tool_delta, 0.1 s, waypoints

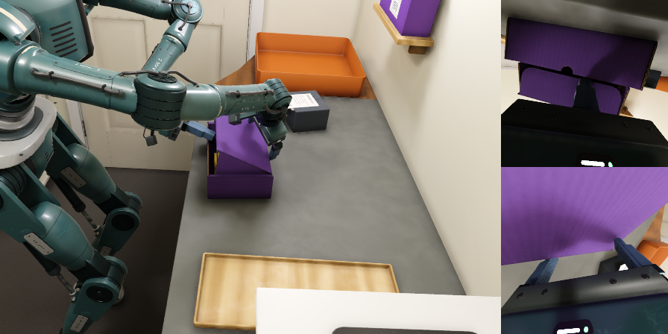R 74 653 971, -5 86 50, -48 -46 75, 106. L -63 652 968, 93 34 -14, 15 0 99, 0. Base. Camera 738, 4 61 79, 100 -7 0

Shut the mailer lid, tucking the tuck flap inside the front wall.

R505493515499500502499 L500500502500500500500 B500500500
